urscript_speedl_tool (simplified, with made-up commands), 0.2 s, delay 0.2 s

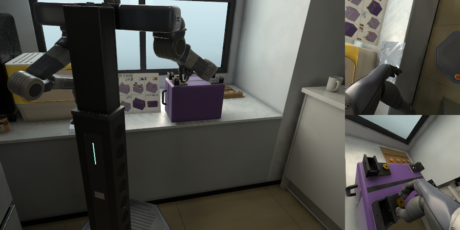R 86 425 1509, 1 100 0, 60 -1 80, 28, tips 14 26 124, 24 68 125, 7 69 125, -10 40 62, -22 40 55. L -485 579 1150, -38 86 -34, -23 -44 -87, 96, tips 15 12 123, 21 -106 124, 4 -106 125, -13 -107 122, -28 -104 102. Base. Camera 1392, 1 41 91, 100 -3 0

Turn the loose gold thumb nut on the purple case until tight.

right: speedl(in_tool([-0.002, -0.006, 0.002, 0.01, -0.02, -1.54]), a=5)
right: rq_move(179)
right: set_thumb([0.000, 0.000, 0.000])
right: set_index([0.000, 0.000, 0.000])
right: set_middle([0.000, 0.000, 0.000])
right: set_ring([0.000, -0.001, 0.007])
right: set_little([0.004, 0.000, 0.005])
left: speedl(in_tool([0.001, 0.000, -0.001, 0.00, 0.00, 0.00]), a=5)
left: rq_move(0)
left: set_thumb([0.000, 0.000, 0.000])
left: set_index([0.000, 0.000, 0.000])
left: set_middle([0.000, 0.000, 0.000])
left: set_ring([0.000, 0.000, 0.000])
left: set_little([0.000, 0.000, 0.000])
set_base([0.000, 0.000, 0.00])
